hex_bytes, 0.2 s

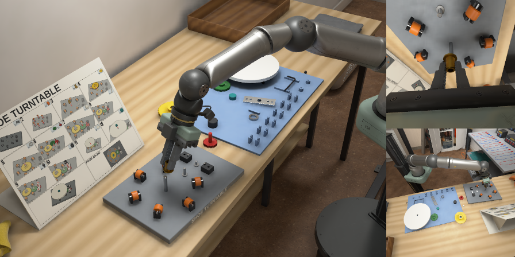R -75 890 1013, -32 91 -28, 67 0 -75, 16. Base. Camera 1003, -1 61 79, 100 1 0

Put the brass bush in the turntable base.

7A5827892800800800FF9800800800
